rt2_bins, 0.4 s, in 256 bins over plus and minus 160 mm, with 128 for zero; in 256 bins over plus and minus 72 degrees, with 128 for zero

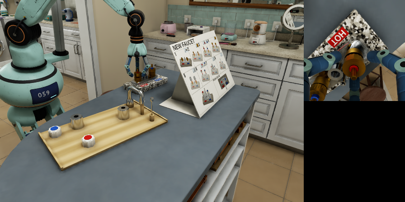R 439 284 922, 0 -1 -100, -98 -20 0, 46, tips 0 -31 146, 27 16 147, -27 16 147. Camera 1140 -494 1292, -55 70 -45, 79 62 0

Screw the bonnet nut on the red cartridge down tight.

0 128 128 128 128 128 129 199 128 136 128 124 126 128 135 124 128
